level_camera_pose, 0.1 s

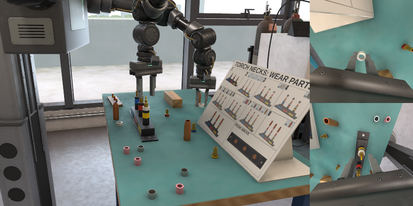R -29 256 892, 0 100 0, -81 0 -58, 42. L 214 356 1092, 1 100 0, -98 1 21, 25. Base. Camera 414, 0 31 95, 100 -1 0
R493564473500600500419500442042 L553589523501600500402501521025 B500500500

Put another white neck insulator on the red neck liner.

R494559468500600500418500442042 L542579518500600500402500521021
